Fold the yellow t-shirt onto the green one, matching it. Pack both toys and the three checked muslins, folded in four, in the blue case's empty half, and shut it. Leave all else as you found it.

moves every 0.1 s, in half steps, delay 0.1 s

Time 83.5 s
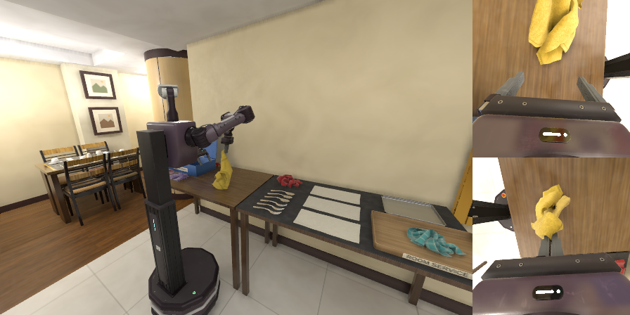C515 R474582609482598513556499583003e511506529 L425619644544585470444500417110e326535640

R501424508505500511500e486464486 L501486506494500487500
R499424508507500511500e486468486 L499484506492500487500
R499422508507500509500 L499484506492500487500
R499420508507500509500e485472492 L501484506492500487500
R499422508507500509500e479466491 L501486506492500487500
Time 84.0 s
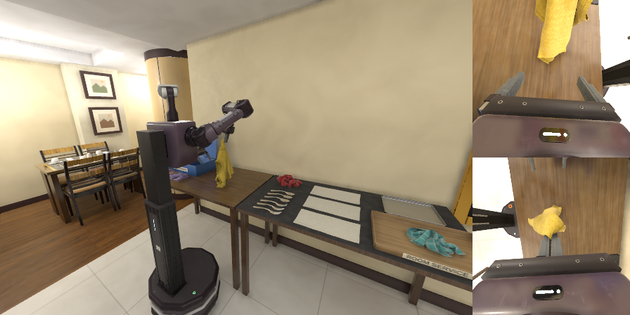C515 R474560613473595518555500583003e507498524 L425615646554576464444500417110e322537639

R499424508507500509500e480470495 L499486506491500489500
R499422508507500511500e480472499 L499484506491500489500
R501422510507500511500e474466498 L499484506492500487500
R501422508507500509500e472468500 L499486506492500487500
R499422508505500509500 L499484506494500487500
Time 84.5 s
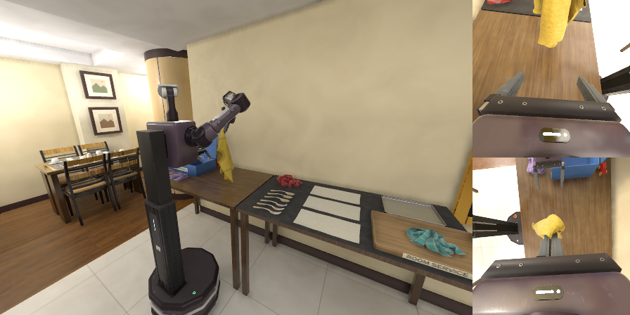C515 R474539616464590524555500583003e501489522 L425611649562566458444499417110e319538638

R499422508505500509500 L501484506494498487500
R499428508507502509500 L501486504491500489500
R500456502 L500490502495500493500
R500486498502500502500
hold
